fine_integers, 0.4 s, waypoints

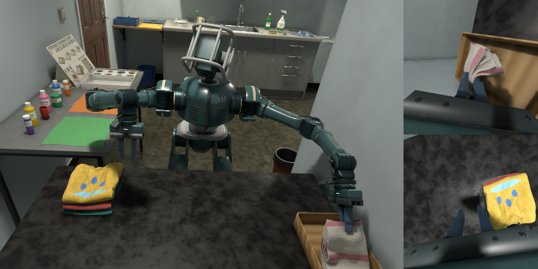R 486 -300 958, 25 1 -97, 1 -100 0, 30. L 703 436 879, 66 0 -75, -75 -1 -66, 11. Base. Camera 1263 -92 1540, -85 6 -52, 2 100 8
48618,-29982,95789,-31123,-160,-3978,3001,70294,43642,87864,-18082,17886,-6860,1067,0,0,0

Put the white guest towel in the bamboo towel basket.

48620,-29989,95782,-31124,-160,-3980,3001,66111,43544,83230,-19471,19315,-5002,534,-8,-3,0
